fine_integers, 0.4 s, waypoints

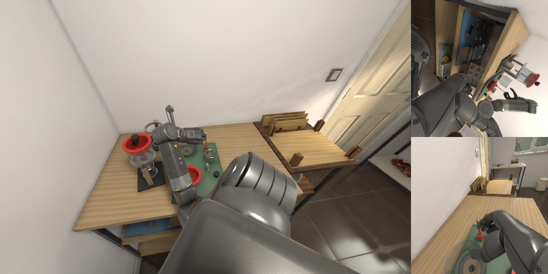R 330 -529 1032, 38 -55 -74, -82 -57 0, 49, tips 15 15 124, 21 78 126, 4 79 125, -12 79 122, -27 83 109. L 256 47 951, -4 -91 42, -30 41 86, 96, tips 15 12 123, 21 -106 124, 4 -106 125, -13 -107 122, -28 -104 102. Base. Head -63 41. Camera 29 -76 1481, 35 -68 -65, -89 -46 0
32961,-52933,103221,23504,-12320,9060,4854,1513,1509,12440,2095,7818,12555,405,7908,12538,-1246,7906,12171,-2734,8312,10949,25640,4725,95074,11260,-2137,2469,9600,1503,1196,12310,2111,-10564,12424,401,-10618,12530,-1256,-10691,12154,-2815,-10436,10223,0,0,0,-10970,7071

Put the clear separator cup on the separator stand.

32961,-52912,102842,23417,-12473,9005,3311,1518,2176,12393,2091,7012,12503,405,7236,12536,-1245,7257,12173,-2722,7577,10899,25639,4740,95049,11259,-2133,2466,9600,1500,1194,12310,2112,-10562,12425,401,-10616,12531,-1257,-10691,12154,-2816,-10435,10224,5,5,0,-10966,7072
